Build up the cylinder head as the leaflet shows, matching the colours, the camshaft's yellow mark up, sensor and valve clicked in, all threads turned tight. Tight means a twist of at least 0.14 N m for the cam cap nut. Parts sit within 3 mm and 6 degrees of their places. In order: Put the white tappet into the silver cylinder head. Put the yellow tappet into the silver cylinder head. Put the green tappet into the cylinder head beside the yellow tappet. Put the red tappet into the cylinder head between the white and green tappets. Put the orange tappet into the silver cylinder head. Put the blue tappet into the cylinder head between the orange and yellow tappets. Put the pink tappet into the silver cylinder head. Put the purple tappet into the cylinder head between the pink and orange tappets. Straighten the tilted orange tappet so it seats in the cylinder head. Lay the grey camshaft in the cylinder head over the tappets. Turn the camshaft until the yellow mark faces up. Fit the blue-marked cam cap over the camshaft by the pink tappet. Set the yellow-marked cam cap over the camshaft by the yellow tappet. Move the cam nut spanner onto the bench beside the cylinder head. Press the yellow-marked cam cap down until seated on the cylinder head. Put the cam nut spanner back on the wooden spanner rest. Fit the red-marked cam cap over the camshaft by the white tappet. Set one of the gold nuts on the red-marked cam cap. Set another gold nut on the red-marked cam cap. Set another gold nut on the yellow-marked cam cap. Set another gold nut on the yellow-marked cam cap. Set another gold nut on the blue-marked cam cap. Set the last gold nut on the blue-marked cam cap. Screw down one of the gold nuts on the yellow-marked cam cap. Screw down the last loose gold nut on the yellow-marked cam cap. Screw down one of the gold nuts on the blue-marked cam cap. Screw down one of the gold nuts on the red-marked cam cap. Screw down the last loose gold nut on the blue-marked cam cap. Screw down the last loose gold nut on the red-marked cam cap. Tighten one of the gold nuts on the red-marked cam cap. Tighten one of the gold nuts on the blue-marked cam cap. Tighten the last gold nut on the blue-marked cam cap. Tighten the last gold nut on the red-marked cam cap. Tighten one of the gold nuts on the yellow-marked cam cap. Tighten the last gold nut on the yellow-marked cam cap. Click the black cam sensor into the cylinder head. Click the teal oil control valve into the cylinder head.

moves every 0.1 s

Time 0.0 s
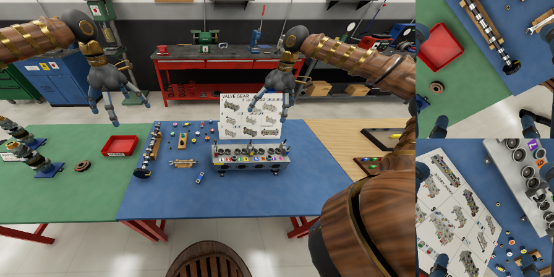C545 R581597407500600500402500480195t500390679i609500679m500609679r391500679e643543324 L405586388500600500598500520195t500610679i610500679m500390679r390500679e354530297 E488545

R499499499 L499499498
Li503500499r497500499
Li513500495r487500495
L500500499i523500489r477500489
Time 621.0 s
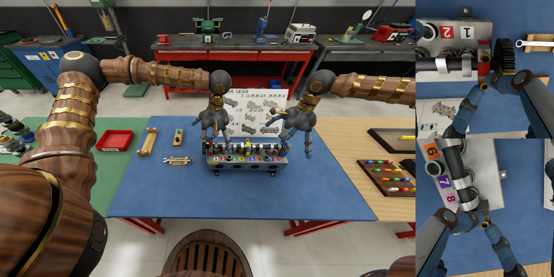C548 R596627367500600500586500551008t500486678i616500677m500514678r378500675e656535284 L504628368491600501430494429009t500514678i616500677m500486679r371500671e407545360 E510548

R499498499500497500500t500505498m500493496r496500497 L499499498500496500500t500495497m501507496
R499497499500492500500t500501499m500498499r499500499 L499498498500491500500t500499499m500502499
R499497499500481500500t500499500m500501500r499500500e500504502 L499498498501481500500t500501500m500499500e500496500
R499497499501471500500t500499500m500501500 L498498498503471500500t500502500m500499500
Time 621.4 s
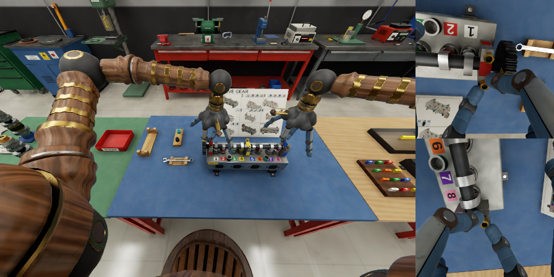C548 R596627367500600500577500563011t500485679i616500677m500515679r381500677e656536284 L504627368491600500442495419010t500515678i616500677m500484679r371500671e407544360 E510548

R499498499501464500500t500498500m500502500e502510503 L498498499504462500500t500502500m500498499e501492498
R499499499500460500500t500498499m500503499 L499499499504456499500t500503500m499498499
R499499499500458500500t500497499i505500497r495500497e501512504 L499500499504454499500e502492499
R498500500500457500500t500499500 L498500500504454500500m499499500
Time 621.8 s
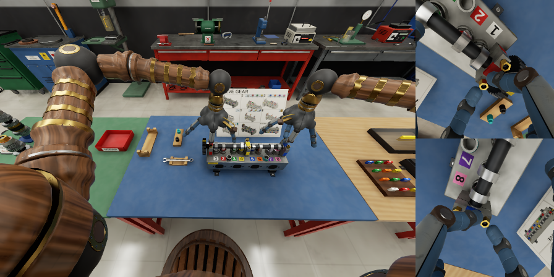C548 R596627367500600500529500596016t500482678i617500677m500517678r377500675e658540284 L504627368491600500501500400016t500518678i616500677m500481679r371500671e407540359 E510548

R498499499500457500500t500499501i515500492m500501501r489500493e500510505 L499499499504454500500e504490498
R499499499500458499500i519500488m500501501r485500490 L499500499504453499500t500501500i514500493r492500494
R499499499500457499500i519500488r487500490e500510504 L499500499504454499500i517500491r493500495e503490498
R499500499500456500500i514500490r490500492 L499501499504455500500i521500488r487500490
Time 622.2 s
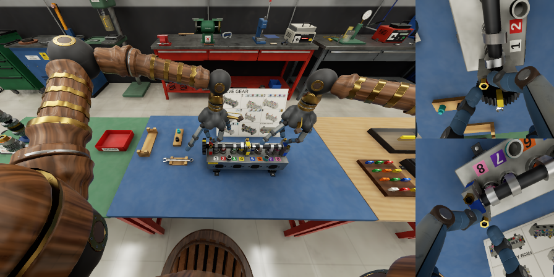C548 R596627367500600500464500593018t500481679i636500665m500519679r364500666e659544284 L504627368491600500566506425017t500519678i626500672m500481678r368500669e408535358 E510548

R499500499500455500500i509500493r491500492e501511503 L499500499503468500500i518500488r490500492
R499501499500455500500i504500496r491500492 L499499499501487500500i512500490r494500495
R499500499500469500500i502500498r495500496e499505504 Lr494500495
R499499499500487499500i503500497r495500496 Li505500496
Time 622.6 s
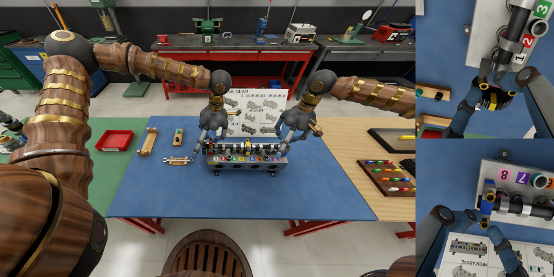C548 R596627367499600500417500556018t500481679i642500661m500519679r358500661e659548284 L504627368491600500584508447018t500519678i640500662m500481678r358500661e409533358 E510548

Rr496500496 Li502500498
Rr498500498
Rt500501500i503500497m500499500 L499500499i505500496r499500499
R499499499500498500500t500505500m500495500 L499500499501494499500t500496500m499504500
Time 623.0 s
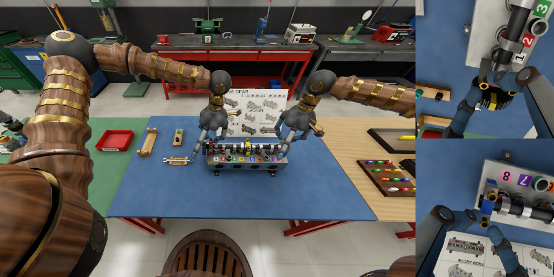C548 R596627367500600500416500554018t500481679i643500660m500519679r357500660e659547284 L504628368491600500584508447018t500519678i639500663m501481678r355500658e409533358 E510548

R499499499500495500500t500505500 L499500499501486499500
R499499499500495500500t500505500m500495500 L499499499501486500500t500496500m499504500
Rt500500499 L499499499501492500500t500501500m500501500
R499499500500504500500t500504498i503500497m500495497r498500498 Lt500497498i501500499m499505497r502500501
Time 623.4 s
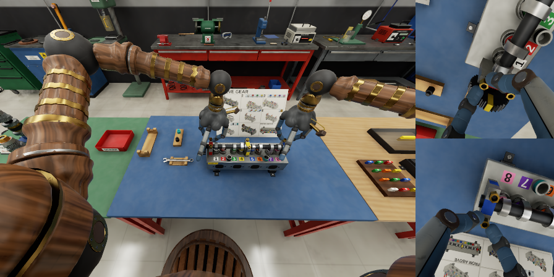C548 R596627367500600500413500549011t500485680i642500661m500515680r357500660e659548284 L504628368491600500592508462012t500516679i644500659m501484679r354500658e409532358 E510548

R499499500500511500500t500507496i500500499m500490494r501500501 L499500499500501500500t500494496i497500502m499509494r506500505
R499500499500524500500t500509495i496500504m500488492r506500505 L499500499499506500500t500493496i493500506m499510494r508500506e502501501
R499499499501539500500i493500505r508500506e498493501 L499499499499511500500t500496498i492500507m500506497r508500506
R499499499501547500500i493500505r509500507 L499498499499520500500t500498499i496500503m501504498r508500506
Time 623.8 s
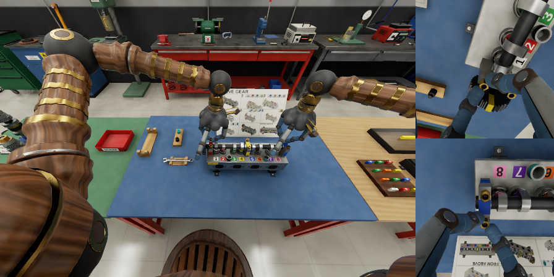C548 R596628367500600500436500577008t500486679i637500665m500514678r362500665e659546284 L504628368491600500589508454010t500515678i636500666m500485678r362500664e409532358 E510548

R498499499500548500500t500508496i492500505r508500506e497493503 L499499499497533500500t500497499m501505498r508500505
R498498499500548500500i492500505m499488494r508500505 L499500499496541500500t500495498i497500502m501508496r508500505
R499498500500548500500i492500505r504500503e496491503 L499499500496543500500t500495497i495500503m501509495r508500505e499512503
R499499499500548500500i492500505 L499499499497543500500t500495497i494500504m501511494r507500504
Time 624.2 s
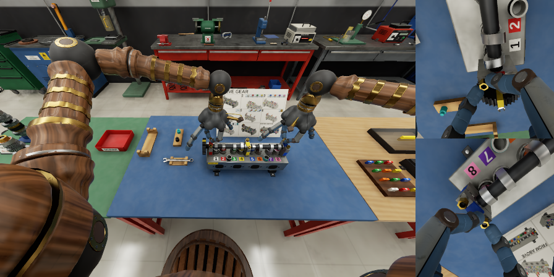C548 R596627367500600500504500600008t500486679i627500672m500514678r371500671e658542284 L504627368491600500550504413010t500515678i632500669m500485678r371500670e408537359 E510548

R499499499500549500500i493500504m500489494r503500502e496491503 L499499499497544500500t500494497i494500504r508500504e499511503
R499499499500548500500t500509495r501500500 L500500499496544500500t500494497i494500504r508500504
R499499499500547500500e496490503 L500500499496545500500e500511503
R499499499501544500500 L500499498496547500500i498500501r504500503
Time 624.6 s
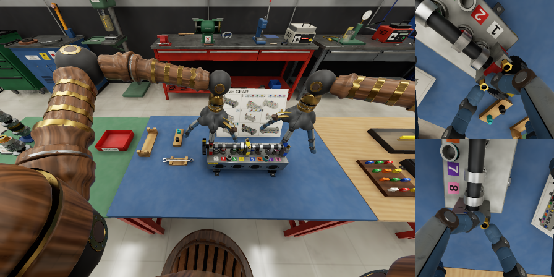C548 R596628367500600499570500571008t500486679i621500675m499514679r376500674e657537284 L504628368491600500485499401009t500515678i625500673m500485678r380500674e407541360 E510548

R499499499501528500500i498500501 L499499498496547500500r504500503e499510502
R499499499500510500500 L499500498496544500500
R499499499500502500500 L500499498497528500500i499500501r503500501
L500499498499510500500
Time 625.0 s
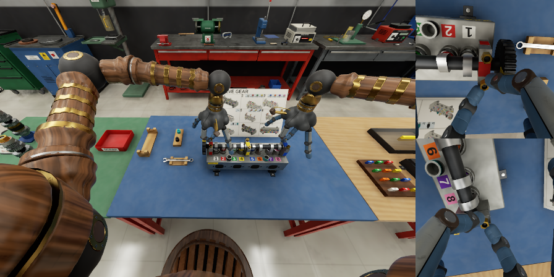C548 R596627367500600500586500551008t500486679i619500676m499514679r377500675e656536284 L504628368492600500431494427009t500514678i625500674m500486678r384500677e407545360 E510548

hold
Li503500498
R499499499500499500500t500507497i499500500m501491495r494500497 Lm501508496
R499498499500497500500t500503499m500496498r498500499 L499499498500496500500t500498499i501500499m501503498
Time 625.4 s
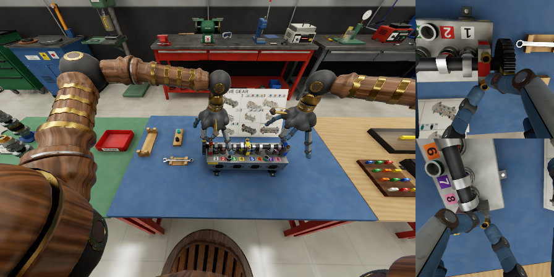C548 R596627367500600500586500551008t500486679i619500676m499514679r376500674e656536284 L504628368492600500430494428009t500514678i626500673m500486678r385500677e407545360 E510548

R499498499500493500500t500499500i501500500m500501500r501500500 L499499498501492500500t500501500i498500501m500499500
R499498499500483500500i501500500m500501500e499503503 L499498498502483500500m500499500e503495500
R499498499500472500500t500498499m500502499r502500501 L499498499502472500500t500502500m500498500
R499498499500464500500t500498499m500502499e501510503 L499498499503462500500t500502500e504492500
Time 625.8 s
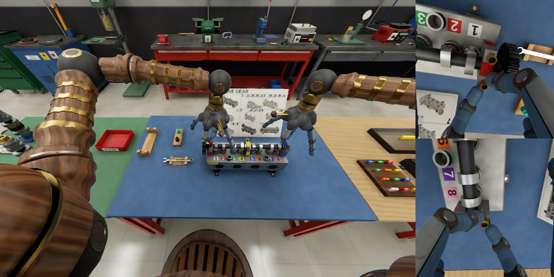C548 R596627367500600500570500571012t500484679i619500676m499516679r377500675e657537284 L504627368492600500451496413012t500515678i624500674m500483678r385500677e407543360 E510548

R499499500500460500500t500497500i505500497m501503500r495500498 L499499499504456500500
R500499499500458500500e501511503 L499499499504455500500e503491499
R499499499500457500500i512500493r490500494 L498500499504454500500
R498498499500457500500t500499500i515500490r488500491e501510504 L498499499504453499500e502491498
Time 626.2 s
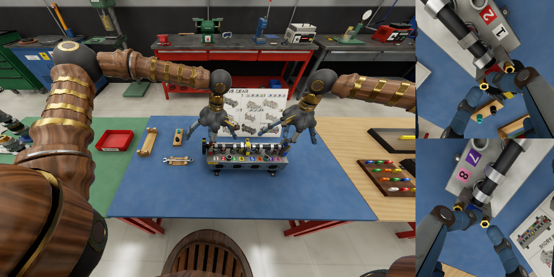C548 R596627367500600500514500599017t500482679i625500673m500519679r372500672e658541284 L504627368491600500517502401015t500517678i624500674m500482678r385500677e408538359 E510548

R499499499500458500500i515500490r490500493 L499500499504454499500t500501500i505500497r493500497
R499500499500458500500i513500490r490500492e500509504 L498500500504454500500i510500494r487500493e503489498
R499501499500456499500i509500493r491500493 L499501499504454500500i513500491m500499500r480500489
R499500500501455499500i505500496r493500494e500509504 L499500499503467500500t500501501i511500492r481500488
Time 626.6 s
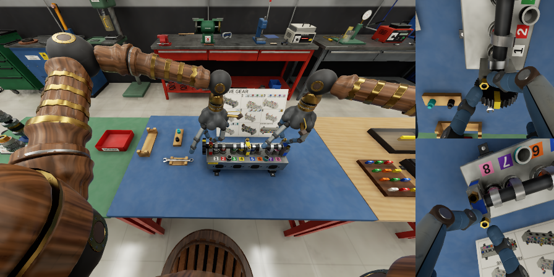C548 R596627367500600500451500587018t500481679i641500662m500519679r359500662e659545284 L504627368491600500577507436016t500518678i633500669m500482678r372500671e409534358 E510548

R498500499501455500500i505500496r495500496 L499500499501486499500t500501501i509500493r484500489
R499499499500467500500 Li509500492r490500492
R499499499500485500500 L499499499500500500500
Lm499499501
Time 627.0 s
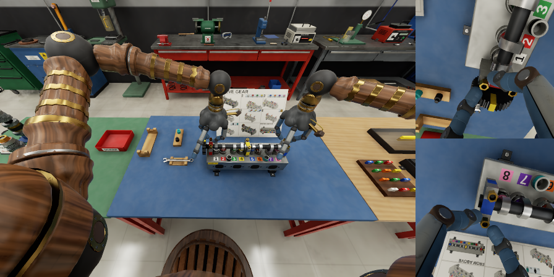C548 R596628367500600500416500554018t500481679i645500659m500519679r355500658e660549284 L504628368491600500584507447018t500519679i643500660m500482678r357500660e409533358 E510548

Ri502500498r499500499
Ri502500498m500499500 Lt500499500i502500499r498500498
R499499499500499499500t500505500m500495500 L498500499501495500500t500495500m500505500
R499499499500495499500i502500498 L498500499502487500500
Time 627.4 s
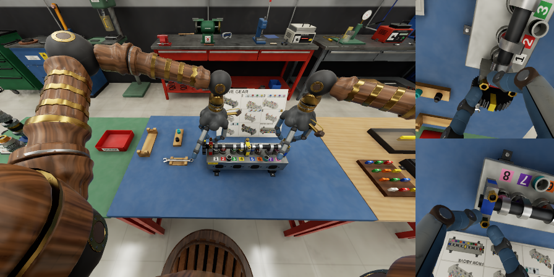C548 R596628367500600500416500554016t500482679i644500660m500518679r356500659e660549284 L504628368491600500586508450016t500517679i646500657m501482679r355500658e409533358 E510548

R499499499500494500500t500505500m500495500e498499503 L498499499501486500500t500495500m499505500
Rt500501500 L499499499500492500500t500498499m499502499
R499499499500503500500t500503498i502500498m500495497r499500499 L499500499500497500500t500495497i498500501m499506496r502500502
R499500499500510500500t500506496i499500501m500490494r502500502 L499500499500500500500t500493495i495500505m499510494r507500506
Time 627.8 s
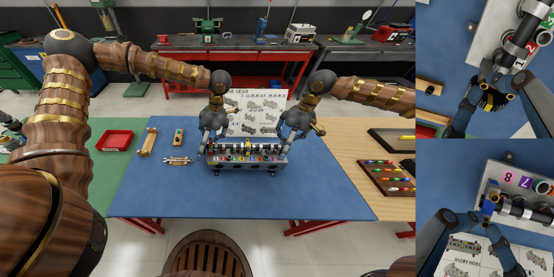C548 R596627367500600500414500551010t500485679i643500660m500515680r356500659e659548284 L504628368491600500592508462011t500515679i645500658m501484679r354500658e410532358 E510548

R499500499500523500500t500508495i494500505m500488492r507500505 L499499499500505499500t500491495i492500506m499512493r508500506
R499499499500538500500i492500507r509500507e497494503 L499499499500510499500i492500506r508500506e500503501
R499498499500546500500t500508496i491500507r509500507 L498499499499519500500t500493497i492500506m500510495r508500506
R499498499500548500500i492500506m500489494r505500503e497492503 L498499499497532500500t500493496i492500506m500511494r508500505e500507502
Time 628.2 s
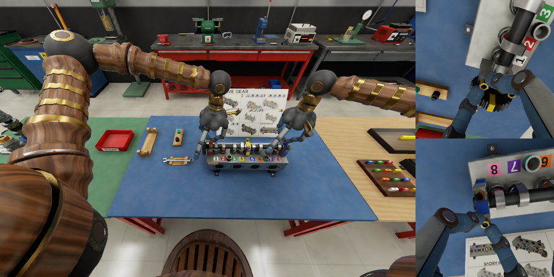C548 R596628367500600500449500586008t500486678i635500667m500514678r368500669e659546284 L504628368491600500585508447010t500515679i636500665m500485679r364500665e409533358 E510548

R498499499500549500500r502500501 L499499499496541500500t500492496i492500505r508500505
R498498499500549500500e496490503 L498499499496543500500t500491495i492500505r508500505
R499498499500548500500 L498499498497544500500t500493496i492500505m500512493r508500505
R499499499500548500500i498500501r496500497e496492503 L499499499497544500500i492500505r508500504e500513504
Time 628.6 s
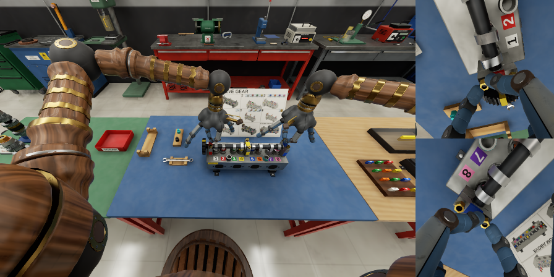C548 R596628367500600500521500598008t500486678i631500670m500514678r375500674e658541284 L504627368492600500536503407008t500513678i627500671m501485678r374500671e407538359 E510548

R499499499500548500500 L499500499496544500500i491500505m498512493r508500504
R499499499500547500500e496490503 L499499499496545501500r507500504e501510503
R499499499500545500500i497500502r495500497 L499499499496546500500
R499498499501530500500i496500502 L499499498496547500500i496500501r504500502e500509502
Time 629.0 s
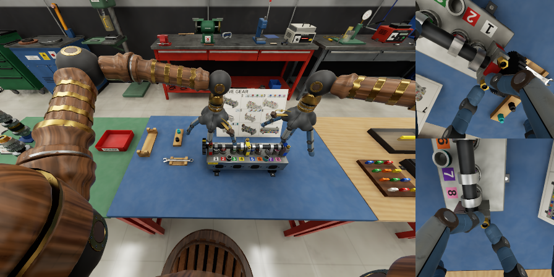C548 R596628367500600499580500560008t500486678i628500671m500514678r376500674e657537284 L504628368492600500469497405008t500514678i619500676m500486678r382500676e407543360 E510548

R498499500501512500500 L498499498496545500500
L499499498498530501500
Ri496500502
R499498499 L499499499500502500500
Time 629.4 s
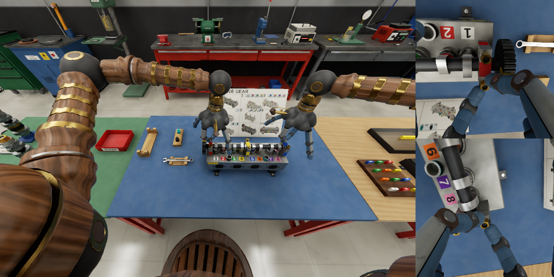C548 R596628367500600500586500551008t500486678i624500674m499514678r371500671e657536284 L504628368491600500431494428008t500514678i615500677m499486678r385500677e407545360 E510548

Ri495500502
hold
Rt500507496i498500501m501490495 L498499498500499500500t500494497m500510495
R499498499500497500500t500503499i501500500m500496498 L498499498500497500500t500497499m500504498
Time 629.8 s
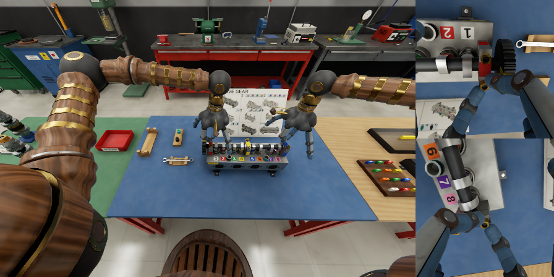C548 R596628367500600500586500551008t500486678i619500676m499514678r371500671e657536284 L504628368492600500431494428008t500514678i615500677m499485678r385500677e407545360 E510548

R499498499500493500500t500499500i502500499m500501500 L499498499501493500500t500501500m500500499
R499498499500484500500t500499500e499503504 L499498499501484500500m500499500e502495500
R499498499500474500500t500498499m500502499 L498498499502473500500t500502500m500499500
R499498499500465499500t500498499m500502499 L498498499503464500500t500503500m500498500
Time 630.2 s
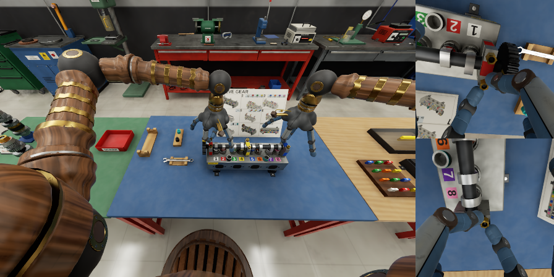C548 R596627367499600500571500570012t500484679i621500675m499516679r371500671e657538284 L504627368491600500450496413012t500515679i615500677m500483679r385500677e407543360 E510548

R499499499500460499500t500498500m500503500e501511504 L499499499504457500500t500503500i502500499r498500499e503492499
R499499499500458500500t500498500 L499500499504454500500m499499499
R499499499500458500500i507500496r495500497e501511503 L499499499504454500500e503492499
R499499499500458500500t500499500i515500491m501501500r489500492 L499499499504454499500e503490498
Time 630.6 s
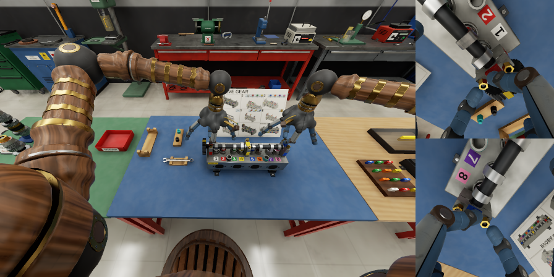C548 R596627367500600500516500599017t500482678i622500674m499518678r371500671e658542284 L504627368491600500515501401016t500518679i617500676m499482678r383500676e408539359 E510548

R498499499500457500500i519500488 L499500499504454499500i510500495r490500495
R499499499500457500500i515500489r494500495e500510504 L498501499504454500500t500501500i515500492m501500501r484500491e503491498
R499500500500456499500i510500492r495500495 L499500499504454500500i521500487m501499501r483500490
R499500500500455499500i506500495r493500494e500509504 L499499499504464500500i517500489r485500490
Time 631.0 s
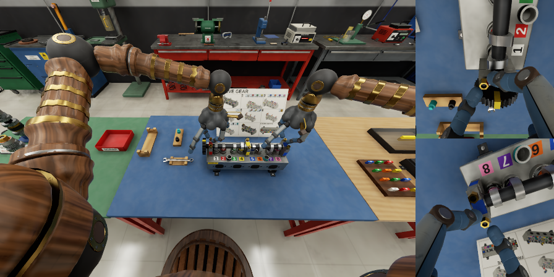C548 R596627367500600500452500588018t500481678i641500662m500519678r362500664e659546284 L504627368491600500576507435017t500519678i631500668m500481679r369500669e409534358 E510548

R499500499500455500500i504500496r492500493 L499500499502483500500i512500491r489500492
R499500499500465500500i502500498e500507503 L499500499i507500495r491500493
R499500499500484500500
hold
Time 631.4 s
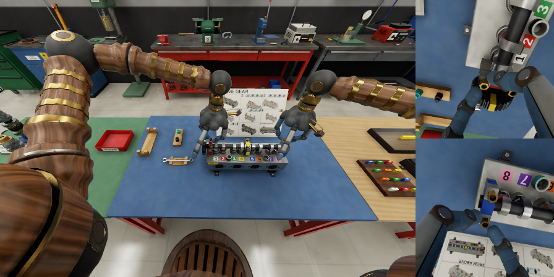C548 R596628367500600500416500554018t500481678i645500658m500519678r355500658e659548284 L504628368491600500584508447018t500519679i644500659m501481679r357500660e409533358 E510548

hold
hold
R499499499500497500500t500502500m500498500 L499499499501492499500t500498500i502500498m499502500r497500498
R498498499500494500500t500504500m500496500 L498499499501485499500t500496500m499504500
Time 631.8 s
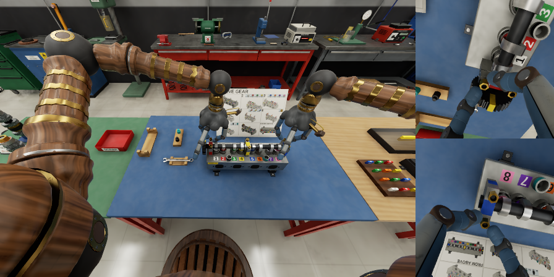C548 R596628367500600499415500552016t500482678i645500658m500518678r354500658e659548284 L504628368492600500588508454016t500518679i645500658m501482678r354500658e409533358 E510548

R498498499501495500500 L498500499501487500500t500496500
Rt500504500m500496500 L499500499501493500500t500495500m499504500
R499499499500505500500t500499500m500496500 L499499499500499500500t500498499i499500501m499502499r501500501e503498500
R499499499500515500500t500501500m500499500 L499500499500502500500t500496497i495500504m499507496r503500503
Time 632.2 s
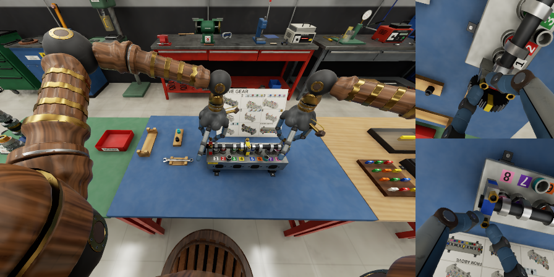C548 R596627367500600500416500555011t500484679i645500658m500515679r354500657e660548284 L504627368491600500592508461011t500516679i646500658m501485679r354500658e409531358 E510548

R499499499500529500500t500503498i499500501m500496497r501500501e496495505 L499500499499507500500t500494496i493500506m499510494r508500506
R499499499500540499500t500507496i494500505m500492494r505500505 L499499499499512500500t500497498i492500506m499504497r509500508
R499499499500546500500t500509495i492500506m499489493r508500506e497493503 L499499499498522500500i492500506m500505497r508500506
R499499499500548500500i492500506r508500506 L499499499497535500500t500496498i492500506m500506497r508500506
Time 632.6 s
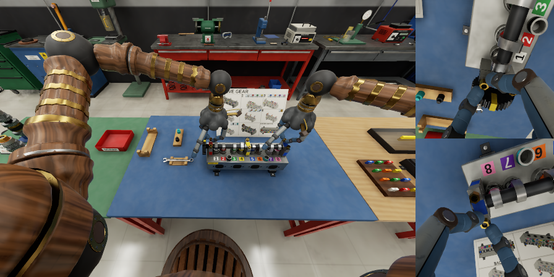C548 R596628367500600500463500593009t500486678i639500663m500514678r360500663e659546284 L504628368491600500578507438011t500515678i636500665m500485678r364500666e409533358 E510548

R499498499500548500500i492500506m499490495r508500506e497492503 L499499499496542500500t500495497i492500505m501508496r508500506e496513503
R499498499500548500500i492500505r508500506 L499500499496543500500t500495497i492500505m502509495r508500505
R499499499500548500500i492500505r508500505e496491503 L499499499497544500500t500495497i492500505m503511494r507500505e499512503
R499499500500548500500i492500505r508500505 L500499499497544500500i492500505r505500503
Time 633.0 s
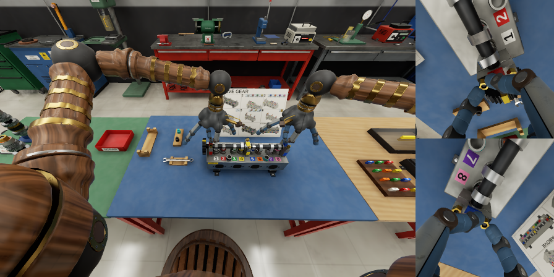C548 R596627367500600500535500594008t500486678i630500669m500514678r370500669e658541284 L504627368491600501523503403009t500514677i627500671m499486678r372500672e408538359 E510548

R499498499500548500500i492500504r508500505e496490503 L499499499496544500500i491500505r504500502e499511503
R499499499500547500500t500507496i493500504r508500505 L499499499496545500500i492500504r501500500
R499499499501542500500i493500504r509500505e496491502 L500499498496547500500i494500503r502500501e500511503
R499498499501525500500 L500499498496547500500t500495497i496500502r504500502
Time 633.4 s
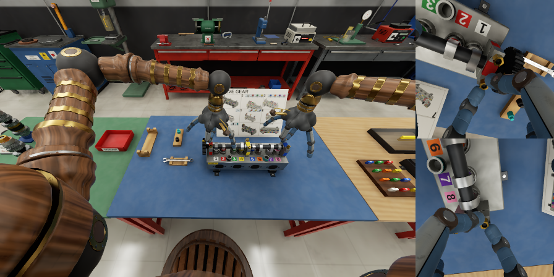C548 R596628367500600500585500553008t500486678i621500674m499514678r379500675e657537284 L504628368491600501455497411008t500514677i618500676m499486678r376500673e407542360 E510548

Ri495500503r505500502 L500499498496541500500i497500501e500509502
Ri495500503r504500501 L500499498498524500500m504510494r504500502
L499499497499508500500r503500501
L499499497t499495497r503500501
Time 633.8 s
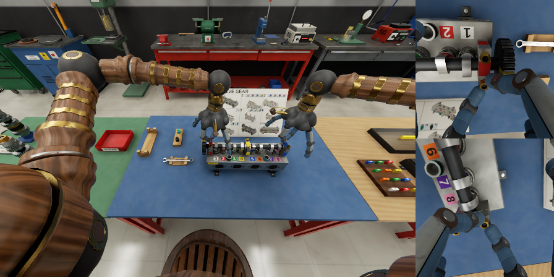C548 R596627367500600500586500551008t500486678i616500677m499514678r384500677e657536284 L504628368492600500430494429008t500514677i615500677m499486677r381500676e406545360 E510548

Lr503500501
R499499499500499500500t500505497m501493496 Lt499497498m503507496
R499498499500496500500t500501499m500498499 L499498498501496500500t500499499m501502499r499500500
R499498499500491500500t500499500m500501500 L499498498501490500500t500501500m500499500
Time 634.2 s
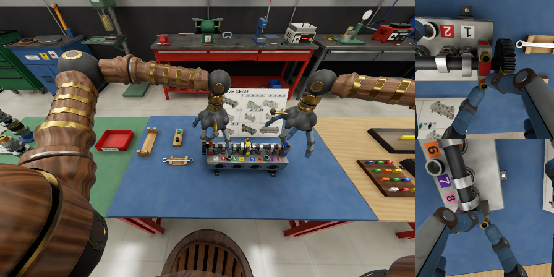C548 R596627367500600500583500555010t500485678i616500677m499515678r385500677e657536284 L504627368492600501433495426010t500514677i615500677m499485678r382500676e406544360 E510548

R499498499500481500500t500499500i501500500m500501500 L499498498501480500500t500501500m500499500
R499497499500471500500t500498500m500502500e501507503 L499498498502470500500t500502500m500499499e504494500
R499498499500463500500t500498500 L499499499504461500500m500500499
R499499499500459500500i501500499m500502500r498500499e501510504 L499499499504456500500e504491499
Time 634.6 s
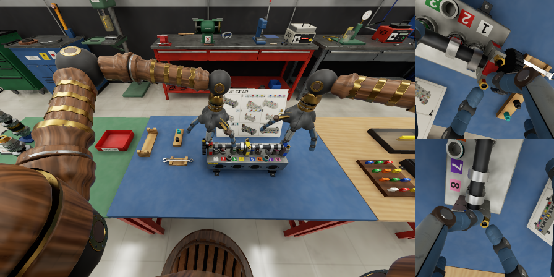C548 R596627367500600500549500587014t500483678i617500677m499517678r384500677e658539284 L504627368491600501477498403014t500516677i615500677m499483678r381500676e407542360 E510548

R499500499500458500500t500499500i510500494r489500495 L499500499504454500500
R499499499500458499500t500499500e501510503 L499499499504453500500e503491499
R499499499500458499500i516500490m501501500r483500490 L499499499504454499500t500501500i506500498r495500497
R499499499500457500500t500499500i517500489r483500489e500509503 L499500499504454499500t500502501i518500491m501499501r485500491e502490498
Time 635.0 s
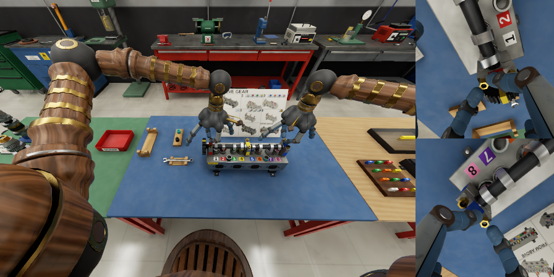C548 R596627367500600500487500599017t500482678i630500669m500518678r370500669e659544284 L504627368491600500545504411014t500517677i619500676m499483678r379500675e408537359 E510548

R499500499500457500500i516500489r484500489 L498501499504454500500t500502501i520500489m501498501r483500490
R499499499500456500500m500501500r489500492e500510504 L499500499504455500500i514500491r485500490
R499500499500455500500i506500495r494500495 L499500499503470500500t500501501i510500492r489500492
R499500499500456500500i504500497e501509502 L499499499501489500500i509500493r495500496
